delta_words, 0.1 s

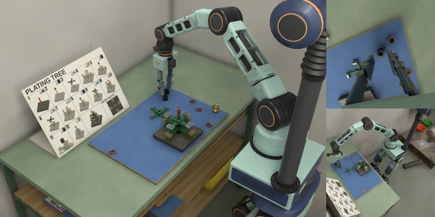R 7 1078 1540, 0 100 0, 71 0 71, 38. Base. Camera 1156, 0 61 79, 100 0 0

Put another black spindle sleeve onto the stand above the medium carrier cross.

R down 7 close 3 B500500500
